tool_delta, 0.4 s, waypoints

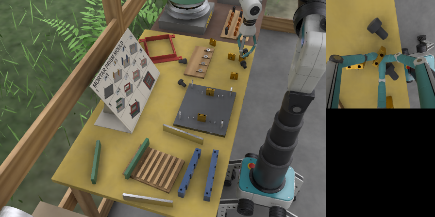R 381 1127 1380, 0 100 0, 48 0 -88, 6, tips 0 -13 199, 4 6 197, -4 6 197. Base. Camera 1166, -3 74 67, 100 4 0

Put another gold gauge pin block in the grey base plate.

R485511423500500489503t500519493i484487492m515487492
